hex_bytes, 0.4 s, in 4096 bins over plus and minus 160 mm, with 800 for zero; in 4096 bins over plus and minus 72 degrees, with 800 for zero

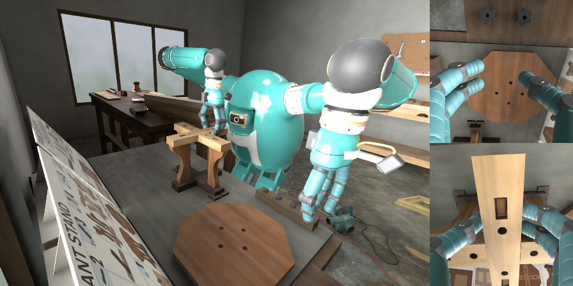R -3 235 734, -3 100 -4, 67 -1 -75, 38, tips 0 -27 145, 12 28 146, -12 28 146. L 192 232 307, -1 100 0, -75 -1 -66, 39, tips 0 28 145, 12 -28 147, -12 -28 146. Base. Camera 1248, 2 36 93, 100 -5 0

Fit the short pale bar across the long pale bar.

7FA8027828008008008F680070F8258008D28198008D7819800800800800800800B16800800800800800800800800800800800800
